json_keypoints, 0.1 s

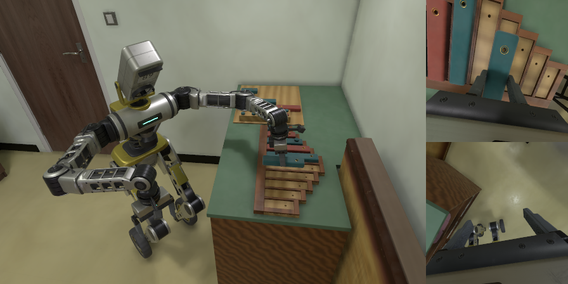R 502 -229 899, 0 0 -100, 0 -100 0, 110. L 574 334 878, 13 11 -99, 64 -77 0, 43. Base. Camera 1097 -426 1652, -64 49 -60, 65 76 -7
{"right": {"points": [502.2, -228.5, 1018.8, 502.3, -163.6, 898.7, 502.2, -293.6, 898.9]}, "left": {"points": [559.2, 321.3, 996.3, 594.3, 309.9, 877.9, 554.3, 358.5, 878.1]}, "base": [0.0, 0.0, 0.000]}

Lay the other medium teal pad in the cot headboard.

{"right": {"points": [502.2, -228.7, 1018.8, 502.2, -163.7, 898.8, 502.1, -293.7, 898.8]}, "left": {"points": [593.1, 295.2, 986.3, 626.0, 287.7, 868.2, 592.4, 328.7, 868.1]}}
